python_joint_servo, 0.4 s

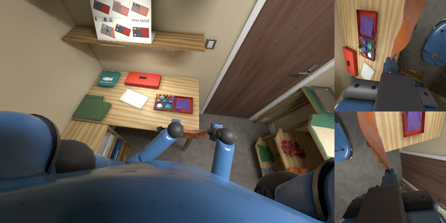R joints 5 -20 136 3 -90 -95, 391 -233 247, 45 1 -89, 89 0 45, 2. L joints -46 -5 124 -19 -99 -50, 391 -3 247, 46 0 -89, -89 0 -46, 2. Torso joints 827. Base. Camera 96 9 936, 50 7 -86, 14 -99 0
right.servo_j([0.085, -0.347, 2.382, 0.044, -1.570, -1.651])
right.gripper.move(0.002)
left.servo_j([-0.808, -0.085, 2.156, -0.339, -1.722, -0.871])
left.gripper.move(0.002)
torso.move(0.827)
base.move(0.000, 0.000, 0.000)

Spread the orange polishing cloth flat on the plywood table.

right.servo_j([0.092, -0.373, 2.286, 0.038, -1.487, -1.666])
right.gripper.move(0.000)
left.servo_j([-0.804, -0.111, 2.067, -0.310, -1.644, -0.837])
left.gripper.move(0.000)
